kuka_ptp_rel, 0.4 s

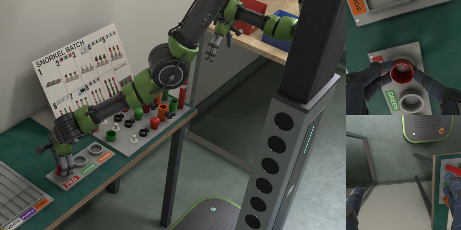R joints -7 -19 112 -40 -97 -87, 334 -259 972, 0 0 -100, 0 100 0, 126, tips 0 -75 146, 12 74 147, -12 74 147. L joints 47 17 42 47 -51 86, 432 509 801, -1 1 -100, 95 -32 -2, 30, tips 0 23 145, 12 -24 147, -12 -24 147. Torso joints 840. Base. Camera -468 1309 1984, 42 -67 -62, -80 -59 10

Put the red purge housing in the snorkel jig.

L: PTP_REL {A1 0.02, A2 -0.49, A3 1.34, A4 -0.50, A5 -0.60, A6 0.78}
L: GRIP(32.0)
L: SET_thumb({thumb_x 0.0, thumb_y 10.8, thumb_z 2.5})
L: SET_index({index_x 0.0, index_y -9.6, index_z 2.0})
L: SET_middle({middle_x 0.0, middle_y -10.4, middle_z 2.1})
